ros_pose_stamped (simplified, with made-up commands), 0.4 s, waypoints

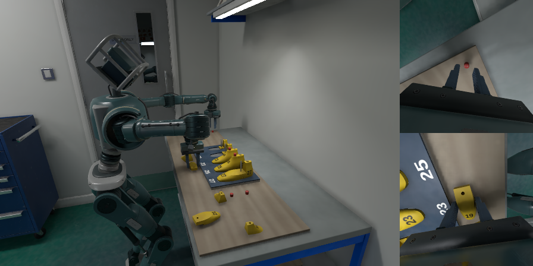R 342 -147 29, 0 0 -100, -99 12 0, 40. L 631 303 55, 0 0 -100, 70 -71 0, 31. Base. Camera 69 -1115 579, 29 89 -35, 95 -32 -4
right_pose: {position: {x: 0.3418, y: -0.1473, z: 0.0290}, orientation: {x: 0.664, y: -0.748, z: 0.000, w: 0.000}}
right_gripper: {position: 0.0404}
left_pose: {position: {x: 0.6313, y: 0.3026, z: 0.0547}, orientation: {x: 0.925, y: 0.379, z: 0.000, w: 0.001}}
left_gripper: {position: 0.0305}
base: {forward: 0.0000, left: 0.0000, turn_left: 0.000}

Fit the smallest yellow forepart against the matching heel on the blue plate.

right_pose: {position: {x: 0.3422, y: -0.1474, z: 0.0428}, orientation: {x: 0.664, y: -0.748, z: 0.000, w: -0.001}}
right_gripper: {position: 0.0281}
left_pose: {position: {x: 0.6313, y: 0.3025, z: 0.0547}, orientation: {x: 0.925, y: 0.379, z: -0.001, w: 0.001}}
base: {forward: 0.0000, left: -0.0001, turn_left: 0.000}
